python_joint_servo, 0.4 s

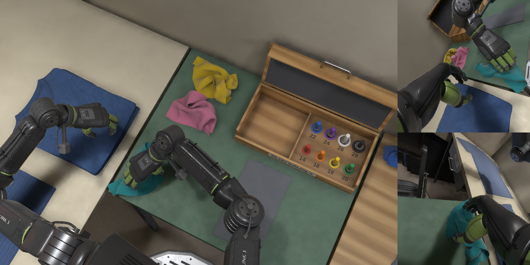R joints 71 -14 -83 59 104 -79 -76, 337 206 889, -1 1 -100, -82 57 1, 73, tips 15 4 124, 21 92 126, 4 94 125, -12 94 122, -28 96 107. L joints -1 70 18 115 93 -80 -23, 383 368 1004, -1 1 -100, -71 70 1, 35, tips 15 -22 125, 24 -71 125, 7 -72 125, -10 -40 66, -22 -39 60. Torso joints 431. Base. Camera 84 -174 2371, 29 19 -94, 45 -89 -4
right.servo_j([1.232, -0.252, -1.452, 1.035, 1.823, -1.383, -1.331])
right.gripper.move(0.073)
right.move_thumb(0.015, 0.004, 0.124)
right.move_index(0.021, 0.092, 0.126)
right.move_middle(0.004, 0.094, 0.125)
right.move_ring(-0.012, 0.094, 0.122)
right.move_little(-0.028, 0.096, 0.107)
left.servo_j([-0.009, 1.230, 0.318, 2.015, 1.624, -1.400, -0.399])
left.gripper.move(0.035)
left.move_thumb(0.015, -0.022, 0.125)
left.move_index(0.024, -0.071, 0.125)
left.move_middle(0.007, -0.072, 0.125)
left.move_ring(-0.010, -0.040, 0.066)
left.move_little(-0.022, -0.039, 0.060)
torso.move(0.431)
base.move(0.000, 0.000, 0.000)

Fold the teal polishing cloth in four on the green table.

right.gripper.move(0.056)
right.move_thumb(0.015, 0.011, 0.124)
right.move_index(0.021, 0.083, 0.125)
right.move_middle(0.004, 0.083, 0.125)
right.move_ring(-0.012, 0.084, 0.122)
right.move_little(-0.027, 0.086, 0.109)
left.move_index(0.024, -0.072, 0.125)
left.move_little(-0.021, -0.039, 0.060)
